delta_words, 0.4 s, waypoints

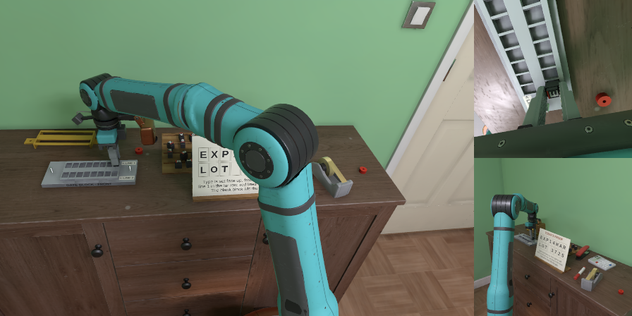R -308 698 784, 5 100 -4, -13 4 99, 21. Camera 745, 6 64 76, 100 -9 0

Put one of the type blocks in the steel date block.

R left 2 down 3 away 2 tipaway 0 close 21
